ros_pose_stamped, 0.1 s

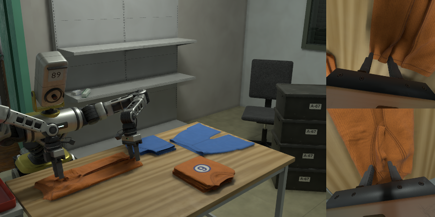R 327 -97 40, 25 0 -97, 97 0 25, 40. L 394 269 33, 25 0 -97, -97 0 -25, 40. Base. Camera 1645 -608 778, -73 62 -30, 65 76 0
right_pose: {position: {x: 0.3271, y: -0.0967, z: 0.0399}, orientation: {x: 0.701, y: 0.702, z: 0.088, w: 0.087}}
right_gripper: {position: 0.0397}
left_pose: {position: {x: 0.3938, y: 0.2694, z: 0.0327}, orientation: {x: -0.703, y: 0.700, z: -0.090, w: 0.089}}
left_gripper: {position: 0.0404}
base: {forward: 0.0000, left: 0.0000, turn_left: 0.000}

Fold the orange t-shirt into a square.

right_pose: {position: {x: 0.3314, y: -0.0962, z: 0.0374}, orientation: {x: 0.704, y: 0.704, z: 0.063, w: 0.061}}
left_pose: {position: {x: 0.3956, y: 0.2682, z: 0.0325}, orientation: {x: -0.706, y: 0.703, z: -0.063, w: 0.060}}
base: {forward: -0.0001, left: 0.0000, turn_left: 0.000}
